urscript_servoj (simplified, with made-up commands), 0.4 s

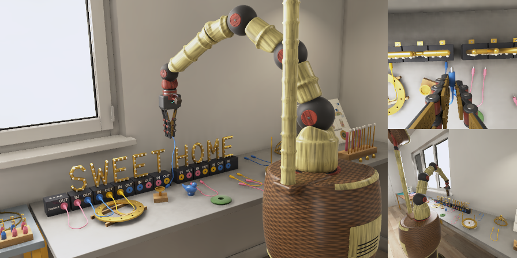R joints -21 25 20 79 -2 53 22, 661 231 269, 6 -1 -100, 0 -100 1, 10. Torso joints 244. Base. Camera -816 1037 671, 82 -52 -22, -54 -84 -3
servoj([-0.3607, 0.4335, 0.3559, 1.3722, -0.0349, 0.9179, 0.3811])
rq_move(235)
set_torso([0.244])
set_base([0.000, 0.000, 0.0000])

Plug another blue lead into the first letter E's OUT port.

servoj([-0.4159, 0.4552, 0.4365, 1.4332, -0.0487, 0.7621, 0.4494])
rq_move(255)
